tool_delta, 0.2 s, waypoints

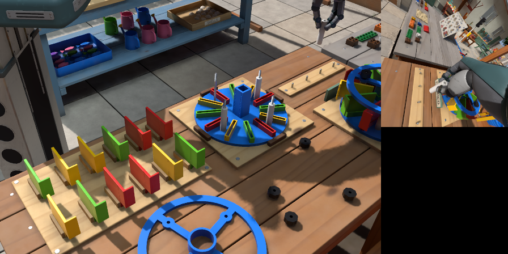R 374 501 1062, 0 100 0, 100 0 5, 7, tips 16 36 125, 21 60 126, 4 56 125. Base. Camera 680, 0 64 77, 100 0 0

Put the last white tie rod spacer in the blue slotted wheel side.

R499499499500500500493t501510497i499493498m500497499 B444501477
